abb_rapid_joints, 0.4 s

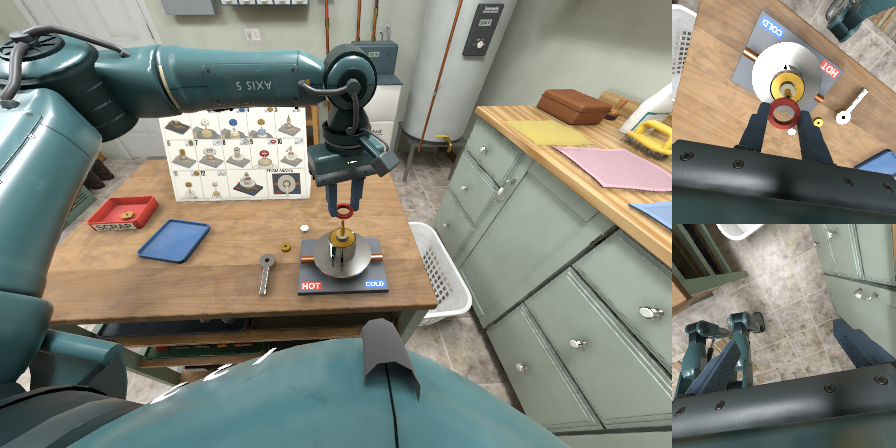R joints 27 104 -7 114 -70 103 -158, 311 -438 256, 0 0 -100, 0 -100 0, 110. L joints 106 24 -95 99 -75 90 -74, 429 54 186, 0 0 -100, -52 86 0, 34. Torso joints 340. Base. Head 10 46. Camera 109 14 470, 69 12 -72, 17 -99 0
T_ROB_R: MoveAbsJ [27.4,103.6,-7.2,113.9,-70.0,103.5,-157.8], vmax, fine, tool0;
T_ROB_R: g_MoveTo 110.0;
T_ROB_L: MoveAbsJ [105.6,24.0,-94.8,99.1,-75.5,89.6,-74.4], vmax, fine, tool0;
T_ROB_L: g_MoveTo 34.1;
Set_torso [340.3];
Set_base [0.0,0.0,0.0];
Set_head [9.7,45.7];

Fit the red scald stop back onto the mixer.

T_ROB_R: MoveAbsJ [27.5,103.6,-7.3,114.0,-70.0,103.5,-157.8], vmax, fine, tool0;
T_ROB_L: MoveAbsJ [102.7,24.5,-97.6,102.4,-78.5,85.6,-71.8], vmax, fine, tool0;
T_ROB_L: g_MoveTo 0.1;
Set_base [0.2,-0.1,0.0];
